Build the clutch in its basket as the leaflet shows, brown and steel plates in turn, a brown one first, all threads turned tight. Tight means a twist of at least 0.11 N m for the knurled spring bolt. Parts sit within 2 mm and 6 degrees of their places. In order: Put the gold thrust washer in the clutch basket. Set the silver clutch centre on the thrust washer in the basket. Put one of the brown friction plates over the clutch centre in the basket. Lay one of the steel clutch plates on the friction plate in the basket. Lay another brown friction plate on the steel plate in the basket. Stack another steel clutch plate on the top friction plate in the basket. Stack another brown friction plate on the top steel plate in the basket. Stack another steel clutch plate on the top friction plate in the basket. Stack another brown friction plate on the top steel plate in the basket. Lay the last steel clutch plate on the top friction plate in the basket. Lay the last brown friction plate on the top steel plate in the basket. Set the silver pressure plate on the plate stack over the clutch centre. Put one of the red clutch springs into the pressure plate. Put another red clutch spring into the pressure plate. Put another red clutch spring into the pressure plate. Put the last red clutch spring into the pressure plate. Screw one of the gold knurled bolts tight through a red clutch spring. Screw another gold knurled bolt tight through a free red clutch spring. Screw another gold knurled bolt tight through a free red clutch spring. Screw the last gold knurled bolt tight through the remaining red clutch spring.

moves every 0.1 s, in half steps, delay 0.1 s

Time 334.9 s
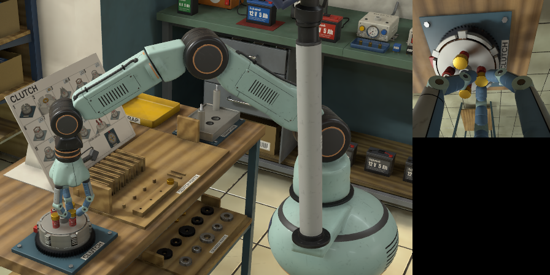C527 R424733605500600500529500404016t500484646i514507647m487508646e502635624

R500502500500608500500t500512494i484492491m514491492
R500502498500610500500t500513494i483491490
R500502498500612500500
R500502500500612500500
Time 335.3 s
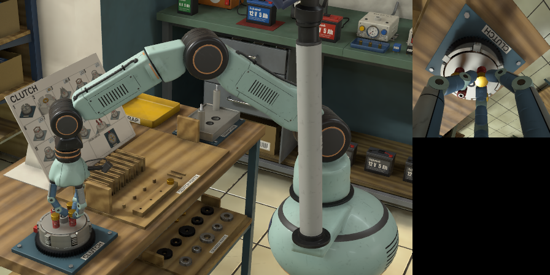C527 R424733605500600501450500413015t500484646i514507646m486508646e502635624

R500502500500612500500
R500502500500610502500
R500502500500608502500
R500502500498612500500
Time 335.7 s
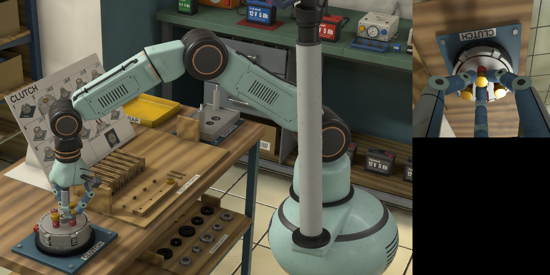C527 R424733605500600501402500478015t500485646i514508646m486508646e502635624

R498502500498612500500
R498502500500610500500
R500502498500610502500
R500502500500610502500
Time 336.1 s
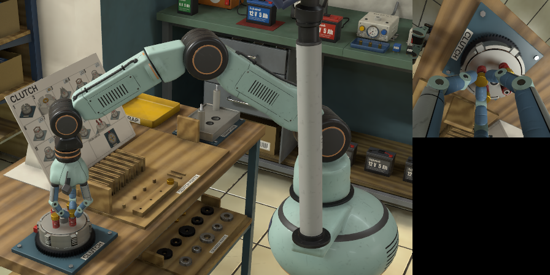C527 R424733605500600500418500558015t500485646i514508646m486508646e502635624

R498502500500610500500
R498502500500612500500
R498502500500610500500
R500502500500610502500
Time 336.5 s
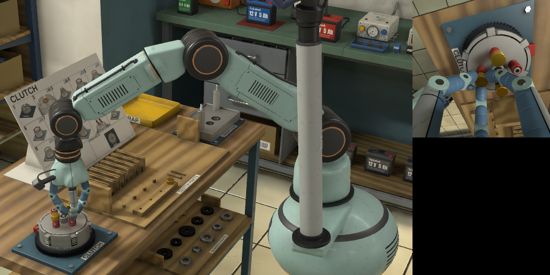C527 R424733605500600500487500599015t500485646i514508646m486508646e502635624

R500502500500612502500
R500502500500612500500
R498502500500612500500
R500502500500602500500t500509496i487493494m511493494
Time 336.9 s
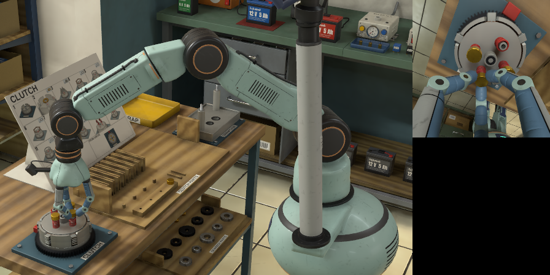C527 R424733605500600500565500576015t500485646i514508646m486508646e502635624

R500502500500564500500t500503499i496498498m504497498
R500500500500518500500t500499500i501500500m499501500
R500496500500456500500t500497500i502502500m497502500
R500494500500406500500t500496500i503502500m497502500
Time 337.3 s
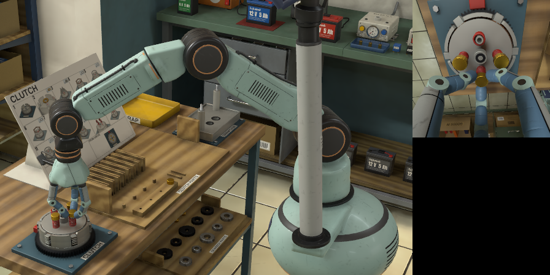C527 R424733605500600500586500550018t500483647i516509647m485508646e502635624

R500494500500384500500
R500496500500380500500
R500498500500380500500
R500500500500380500500t500499500m499500500
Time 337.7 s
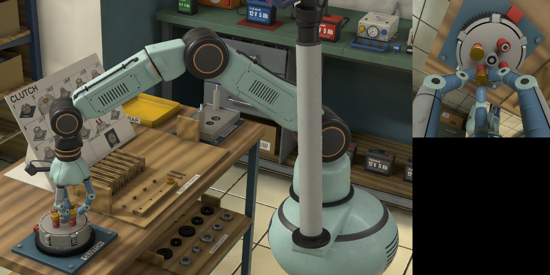C527 R424732605500600500519500598024t500480647i518510647m483510646e502634624

R500500500502378500500
R500500500502380500500
R500500500500382498500
R500500500500384498500
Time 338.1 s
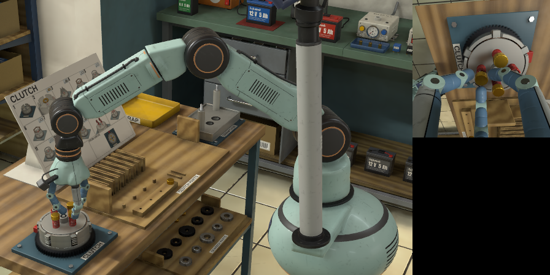C527 R424732605500600501435499576025t500479647i518510647m482510646e502634624

R500500500500380500500
R500500500500380500500
R500500500500382498500
R498500500500382498500
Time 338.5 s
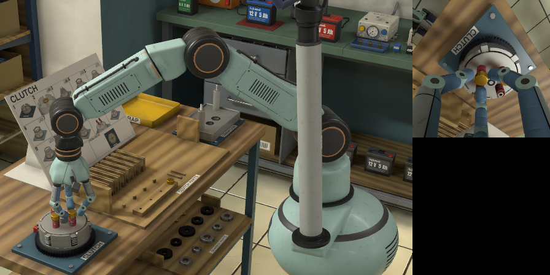C527 R424732605500600500400500496025t500479647i518510647m482510646e502634624

R500500500500382500500
R500502500500380500500
R500500500502380500500
R500500500502380500500
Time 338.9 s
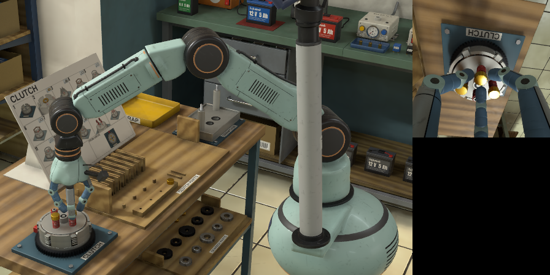C527 R424732605500600500440500420025t500479647i518510647m482510646e502634624

R500500500500382498500
R500500500500380498500
R500500500500380500500
R500500500500382500500
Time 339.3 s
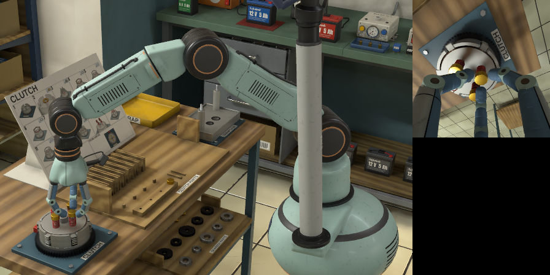C527 R424732605500600500525500403025t500479647i518510647m482510646e502634624

R500504500500380500500
R500508500500390500500t500505500i495497500m504498500
R500506500500430500500
R500502500500480500500t500505500i495497500m504498500
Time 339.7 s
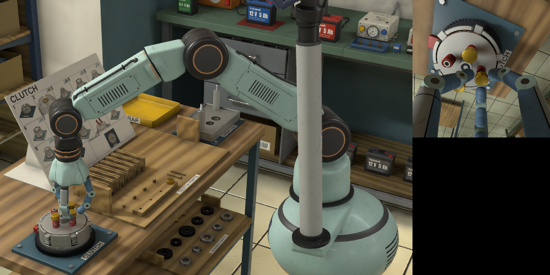C527 R424733605500600500588500453021t500482647i516509647m483509646e502635624

R500500500500544500500t500501500i499500499m504498500
R500502500500594500500t500501499i497498499m501500500
R500502500500616500500t500506497i491496496m506496497
R500502500500618500500t500512495i485492492m511492493
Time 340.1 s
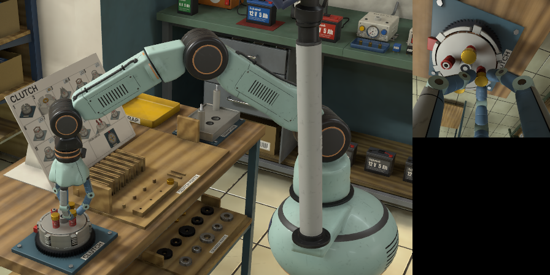C527 R424733605500600500562500421018t500483647i515508647m486509647e502635624

R500500500500620500500t500515493i481491489m515489490
R500500500500620500500i482491490
R500500500500620500500t500513494
R500500500500620502500
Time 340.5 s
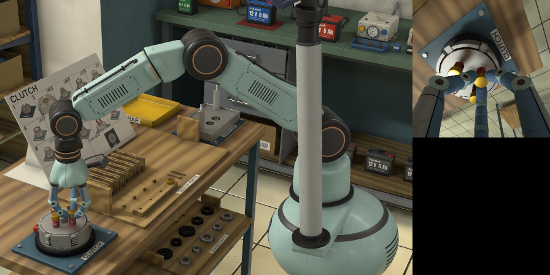C527 R424733605500600500477500403015t500484646i514507647m486508646e502635624

R500500500500620502500
R500500500500618500500
R498500500500620500500
R500500500500620500500
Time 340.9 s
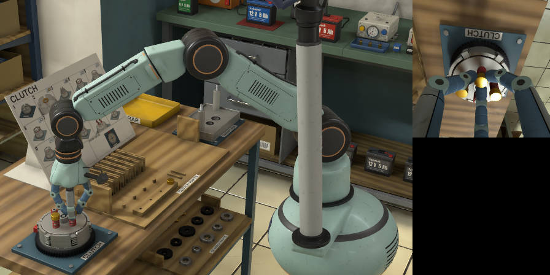C527 R424733605500600501410500457015t500484646i514507647m486508646e502635624

R500500500500618502500
R500500500500618502500
R500500500498618502500
R500500500498620500500
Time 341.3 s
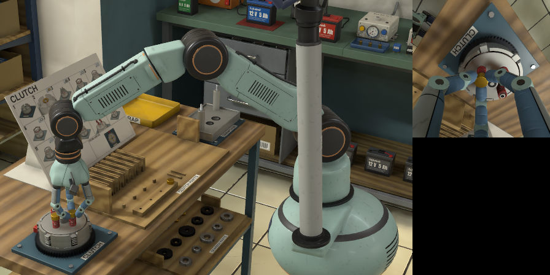C527 R424733605500600501410500544015t500485646i514507647m486508646e502635624

R500500500500618500500i483492491
R500500500500620500500
R500500500500620502500
R500500500500622500500
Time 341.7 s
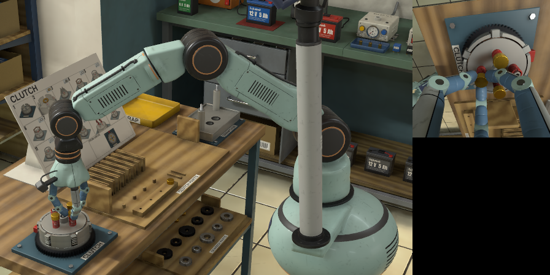C527 R424733605500600500478500598015t500485646i514508647m486508646e502635624

R500500500500618500500
R500500500500620500500
R500500500500620500500
R500500500500610500500t500510495i487494493m511492493
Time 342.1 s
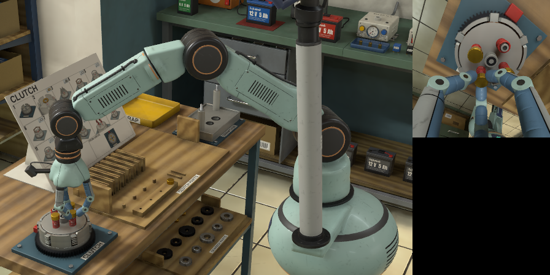C527 R424733605500600500563500578015t500485646i514508647m486508646e502635624

R500500500500570500500t500503499i495498498m504497498
R500500500502528500500t500499500i501500500m499500500
Rt500497500i503501500m497501500
R500500498500500500500t500496500i503502500m497502500
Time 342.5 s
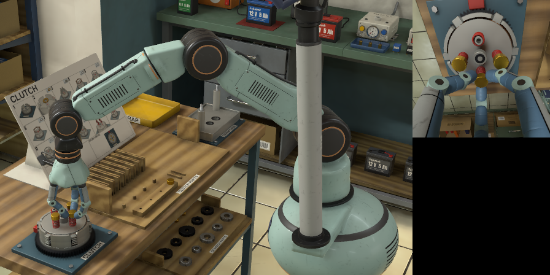C527 R424733605500600501589500545018t500483647i515508647m485509647e502635624

hold
R500500500t500498500m499501500
R500500500500492500500i501501500
R500496500500450500500
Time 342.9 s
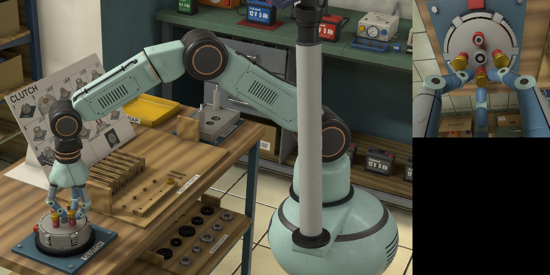C527 R424733605500600500589500545024t500480647i517510647m483510646e502635624

R500492500500406500500m499500500
R500492500500386500500
R500496500500382500500
R500500500500380500500
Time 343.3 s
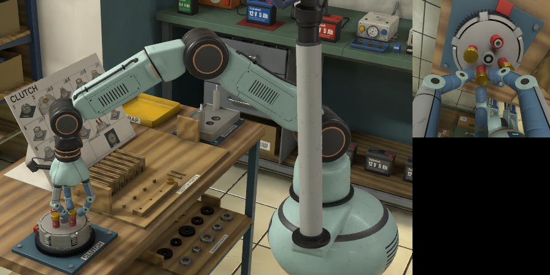C527 R424732605500600500540500592025t500479647i518510647m482510646e502634624

R500500500500382498500
R500500500500380498500
R500500500500380500500
R500500500500380500500
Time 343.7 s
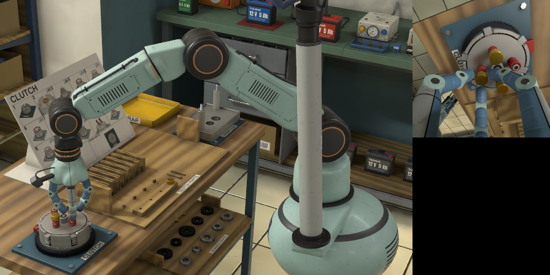C527 R424732605500600500453500589025t500479647i518510647m482510646e502634624

R500500500500380500500
R500500500500382500500
R500500502500382500500
R500500500500380498500
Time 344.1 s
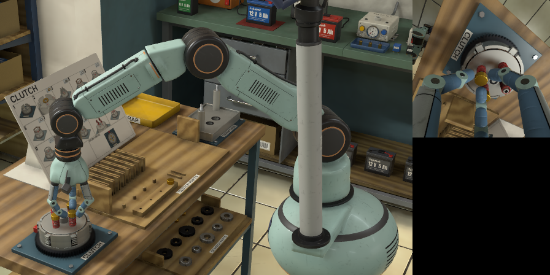C527 R424732605500600500402500519025t500479647i518510647m482510646e502634624

R500500500502382498500
R500500500500382500500
R500500500500380500500
R500500500500382500500
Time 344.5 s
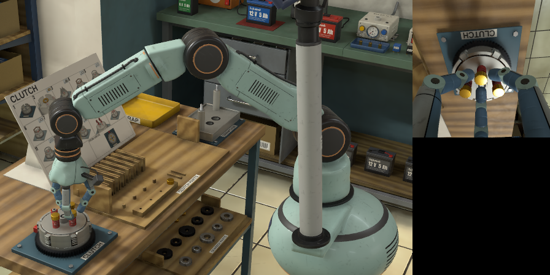C527 R424732605500600500423500436025t500479647i518510647m482510646e502634624

R500500500500380500500
R500500500502380500500
R500500500502380500500
R500500500500380498500
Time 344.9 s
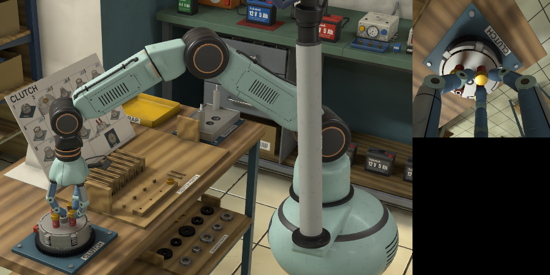C527 R424732605500600500503500400025t500479647i518510647m482510646e502634624

R500500500500382498500
R500500500500380500500
R500502500500382500500
R500504500500382500500
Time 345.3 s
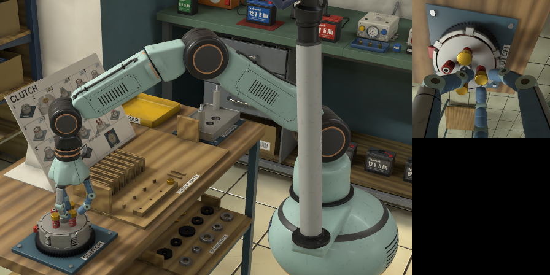C527 R424732605500600500580500440025t500479647i518510647m482510646e502635624

R500506500500390500500t500505500i495497500m504498500
R500506500500428500500
R500502500500480500500t500505500i495497500m504498500
R500502500500544500500t500501500i499499499m504498500
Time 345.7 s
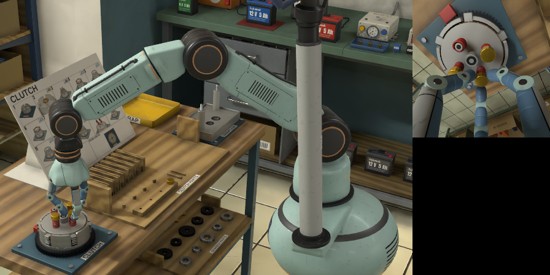C527 R424733605500600500600500500019t500483647i515509647m485509647e502635624

R500502500500594500500t500503499i496497498m503499499
R500502500500616500500t500508496i489494494m508495495
R500502500500618502500t500513494i483492491m513491492
R500502500500620502500t500514493i481491490m514489491
